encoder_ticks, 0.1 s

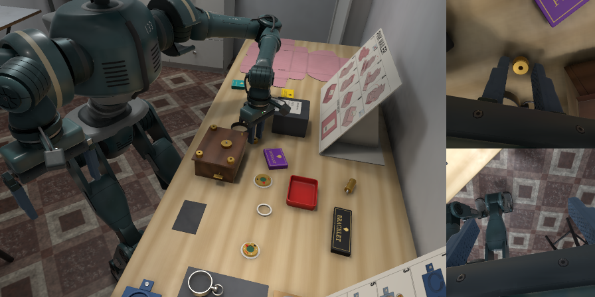R joints -10 115 22 121 -63 87 -143, 341 -339 219, 0 0 -100, 0 -100 0, 110. L joints 72 61 -85 123 -103 86 57, 366 232 21, 0 0 -100, -10 -100 0, 29. Torso joints 330. Base. Camera 804 -472 646, -48 60 -63, 77 64 2
1936,3354,2301,3428,1326,3032,426,110,2870,2738,1082,3450,879,3027,2696,29,330,0,0,2048

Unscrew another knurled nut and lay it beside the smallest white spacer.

1935,3354,2301,3428,1326,3032,426,110,2903,2743,1099,3466,915,3057,2561,29,330,0,0,2048
